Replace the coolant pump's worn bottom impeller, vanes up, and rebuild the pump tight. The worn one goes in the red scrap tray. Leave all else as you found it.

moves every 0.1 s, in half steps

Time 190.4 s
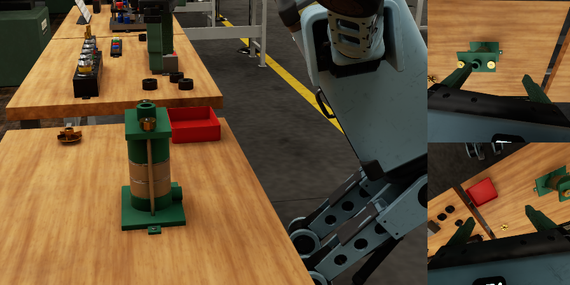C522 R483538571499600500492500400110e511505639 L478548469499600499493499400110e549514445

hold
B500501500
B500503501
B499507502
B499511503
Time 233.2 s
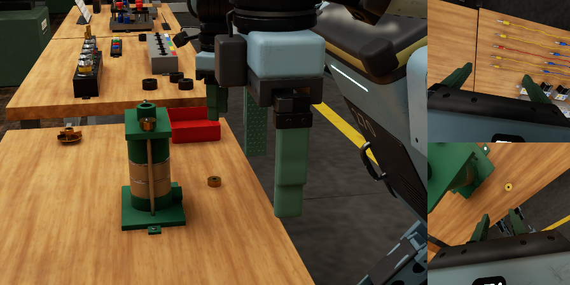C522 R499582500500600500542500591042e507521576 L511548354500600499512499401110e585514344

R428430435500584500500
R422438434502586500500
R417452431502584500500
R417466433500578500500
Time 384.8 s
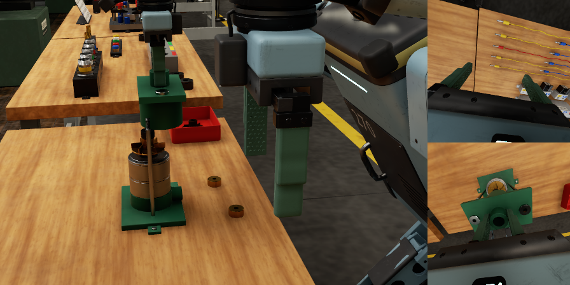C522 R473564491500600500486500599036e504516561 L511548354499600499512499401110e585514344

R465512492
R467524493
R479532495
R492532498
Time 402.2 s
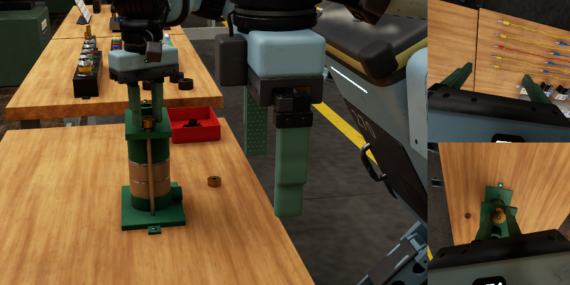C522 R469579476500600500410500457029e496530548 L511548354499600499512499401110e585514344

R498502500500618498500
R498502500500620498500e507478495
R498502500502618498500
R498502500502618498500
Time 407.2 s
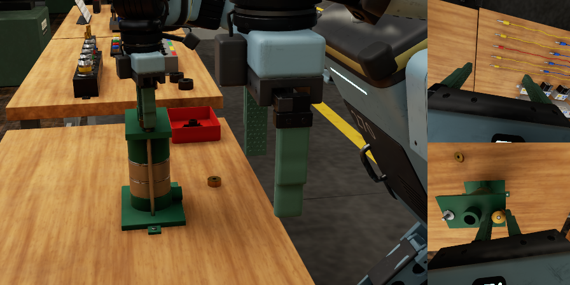C522 R469579476500600500522500402028e494536548 L511548354499600499512499401110e585515344

R500502500502620500500
R500502500502620498504
R500502500500620498500
R500502500500618498500e506482501
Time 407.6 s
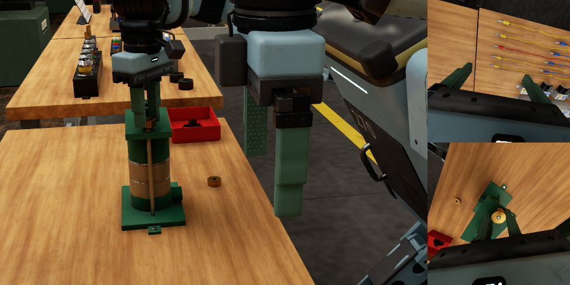C522 R469579476500600500437500423028e495533548 L511548354500600499512499401110e585515344

R500502500502618498500
R500502500502618498500
R498502500502620498500
R498502500502618498500
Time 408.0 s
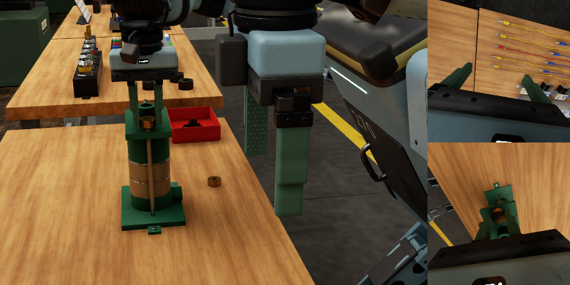C522 R469579476500600500400500500028e496529548 L511548354499600499512499401110e585515344

R498502500502620498500e509478498
R498504500500620500500
R498504500500618500500
R498504500502618498500
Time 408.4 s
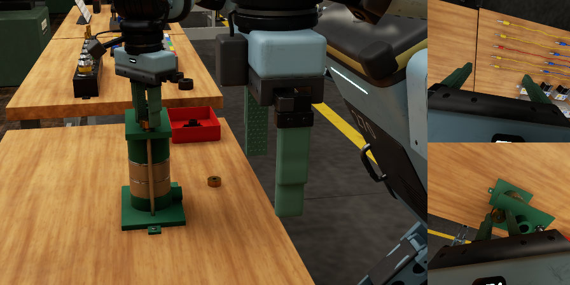C522 R469579476500600500438500578028e498525548 L511548354499600499512499401110e585515344

R498504500502618498500e511476496
R498504500500618498500
R498504500502618500500
R498504500502618500500
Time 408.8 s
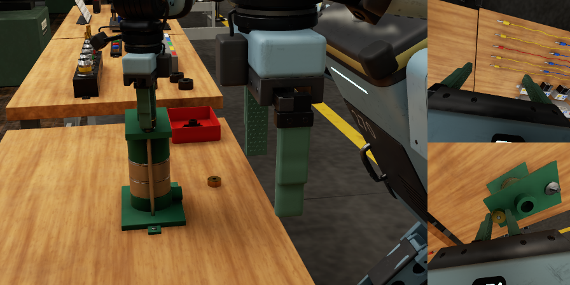C522 R469579476500600500523500597028e500520546 L511548354499600499512499401110e585515344

R498504502500618498500
R498504502502618498500e515472489
R498504502502618498500
R498504502502618498500
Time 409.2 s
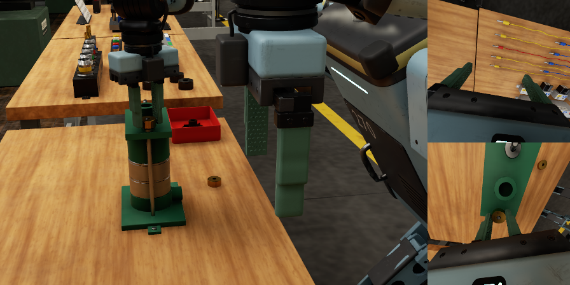C522 R469579476500600499590501544028e503514545 L511548354499600499512499401110e585515344

R498504502502584498500
R498504502502536500500
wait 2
R500500500500500500500
hold
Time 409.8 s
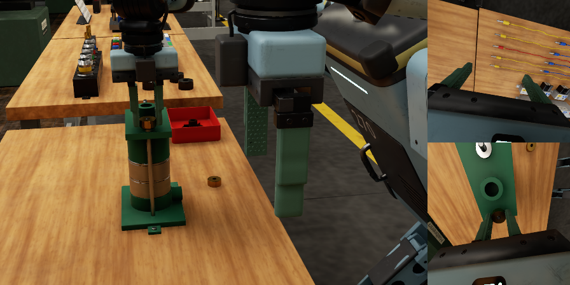C522 R469579476500600499598500517028e504512544 L511548354499600499512499401110e585515344

hold
hold
hold
R500502502502448500510e482530508
R498502502502398500509
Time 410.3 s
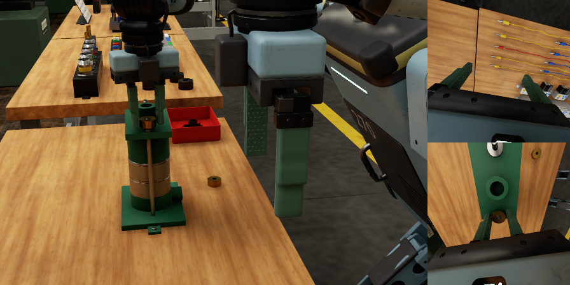C522 R469579476500600500590500543038e503514545 L511548354499600499512499401110e585515344

R498502502500382500500
R500500500498382500500
R502500498498382500500
R500500500500382500500
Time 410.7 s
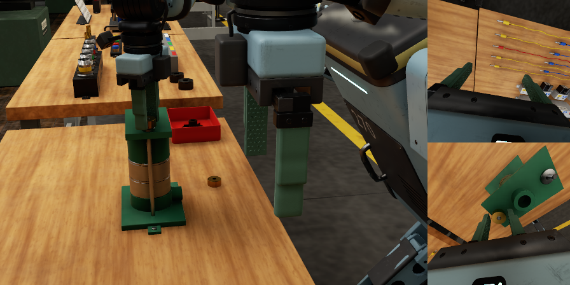C522 R469579476500600500523500597037e499521547 L511548354499600499512499401110e585515344

R500500500500382502500e493518505
R500500500498384502500
R500500500498382500500
R500500500500384500500e494516501
